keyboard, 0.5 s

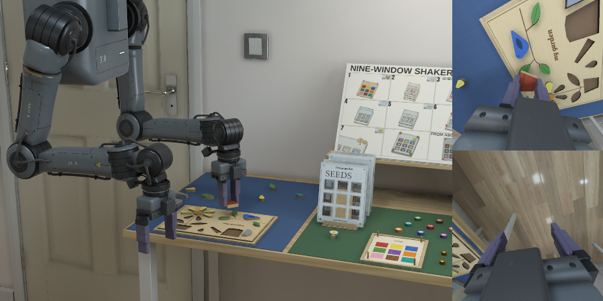R -171 656 1579, 0 100 0, -55 0 -84, 94. L 5 668 1912, 0 100 1, -81 1 -59, 33. Base. Camera 720, 0 26 97, 100 0 0

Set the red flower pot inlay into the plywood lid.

L> a102 f7 s81 q26 x33
